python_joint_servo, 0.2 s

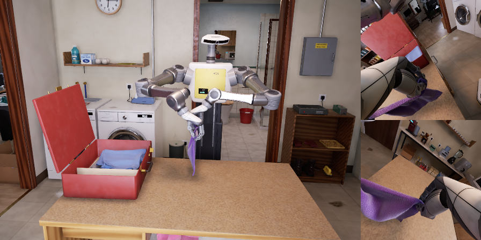R joints 71 44 -64 88 99 -58 -30, 698 -77 233, 0 0 -100, 15 99 0, 0, tips 18 48 131, 19 65 135, 5 60 134, -11 59 131. L joints 67 35 -69 122 67 -59 15, 491 -85 232, -1 0 -100, -10 100 0, 0, tips 19 -49 131, 28 -60 135, 6 -63 135, -12 -57 132. Torso joints 809. Base. Camera 2147 -31 729, -96 -8 -27, -9 100 1
right.servo_j([1.233, 0.774, -1.114, 1.541, 1.724, -1.015, -0.523])
right.gripper.move(0.000)
right.move_thumb(0.018, 0.048, 0.131)
right.move_index(0.019, 0.065, 0.135)
right.move_middle(0.005, 0.060, 0.134)
right.move_ring(-0.011, 0.059, 0.131)
left.servo_j([1.171, 0.616, -1.209, 2.131, 1.165, -1.031, 0.258])
left.gripper.move(0.000)
left.move_thumb(0.019, -0.049, 0.131)
left.move_index(0.028, -0.060, 0.135)
left.move_middle(0.006, -0.063, 0.135)
left.move_ring(-0.012, -0.057, 0.132)
torso.move(0.809)
base.move(0.000, 0.000, 0.000)

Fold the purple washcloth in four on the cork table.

right.servo_j([1.238, 0.748, -1.154, 1.524, 1.703, -0.971, -0.497])
right.move_thumb(0.022, 0.078, 0.114)
right.move_index(0.021, 0.041, 0.125)
right.move_middle(0.006, 0.052, 0.129)
right.move_ring(-0.011, 0.060, 0.131)
left.servo_j([1.142, 0.621, -1.224, 2.123, 1.144, -1.014, 0.241])
left.move_thumb(0.023, -0.081, 0.112)
left.move_index(0.021, -0.038, 0.125)
left.move_middle(0.006, -0.049, 0.129)
left.move_ring(-0.012, -0.055, 0.131)
